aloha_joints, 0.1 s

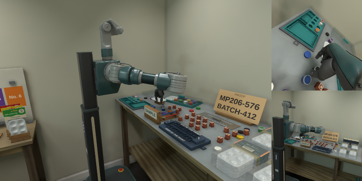R joints 79 51 -91 114 101 -52 -34, 433 -35 69, -1 1 -100, 0 100 1, 24, tips 15 20 124, 15 74 125, 6 43 74, -10 40 66, -22 39 59. Torso joints 641. Base. Camera -270 -1091 488, 42 87 -25, 90 -44 -4
[1.384, 0.882, -1.581, 1.983, 1.755, -0.909, -0.600, 0.25, 0.015, 0.020, 0.124, 0.015, 0.074, 0.125, 0.006, 0.043, 0.074, -0.010, 0.040, 0.066, -0.022, 0.039, 0.059, 0.641, 0.000, 0.000, 0.000]

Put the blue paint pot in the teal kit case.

[1.377, 0.960, -1.577, 1.956, 1.827, -0.938, -0.727, 0.25, 0.015, 0.020, 0.125, 0.015, 0.073, 0.125, 0.006, 0.043, 0.074, -0.010, 0.040, 0.066, -0.021, 0.039, 0.059, 0.640, 0.000, 0.000, 0.000]
